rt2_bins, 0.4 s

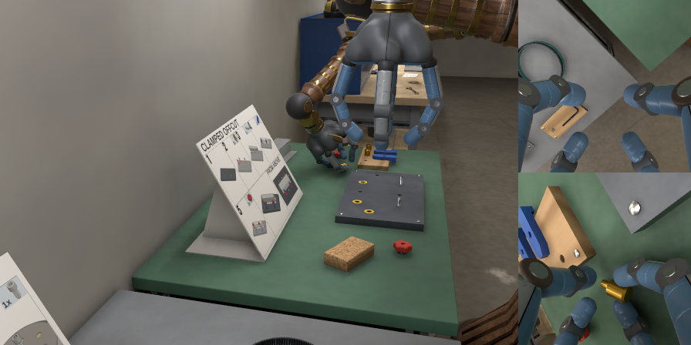R 609 -199 848, -43 -51 -74, 88 -6 -47, 32, tips 0 -25 178, 26 0 178, 0 26 178, -26 0 179. L 439 680 1183, 0 0 -100, 0 -100 0, 60, tips 0 40 179, 40 0 179, 0 -40 179, -39 0 179. Base. Camera 396 1501 1397, 27 -91 -33, -96 -28 -1

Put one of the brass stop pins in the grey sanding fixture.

0 127 128 128 128 128 128 228 128 131 126 125 128 125 128 125 125 132 128 125 128 128 128 128 128 128 177 128 128 128 128 128 128 128 128 128 128 128 128 128 128 128
